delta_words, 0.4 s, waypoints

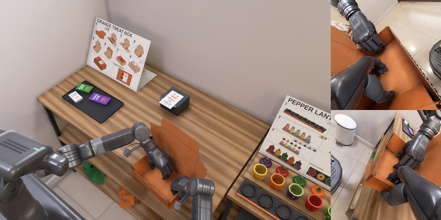R 50 1134 550, 4 100 -4, -65 5 76, 4, tips 15 38 123, 21 57 124, 5 59 124, -13 61 121, -27 60 109. L -38 1141 673, 0 100 1, -76 0 65, 56, tips 15 -11 124, 21 -82 125, 4 -82 125, -12 -83 122, -27 -84 109. Base. Camera 1958, 0 74 68, 100 1 0

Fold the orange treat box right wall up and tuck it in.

R left 2 up 2 away 3 tipaway 0 open 5t500497500i499503500m500504500r500504500l500504500 L left 7 down 16 away 1 tipaway 1 tipleft 2 close 1t501500500i501505500m500497501r500500500l500500500 B500500500
